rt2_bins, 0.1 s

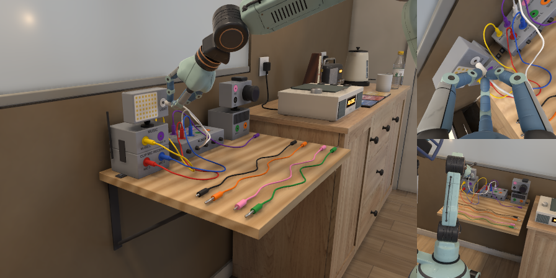R 612 122 193, 70 -8 -71, -71 -18 -68, 7, tips 0 -18 146, 10 2 143, -6 0 141. Base. Camera 17 776 348, 58 -77 -28, -80 -60 0

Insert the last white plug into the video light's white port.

0 130 128 128 127 128 128 255 128 128 128 128 128 128 128 128 128 128 128 128
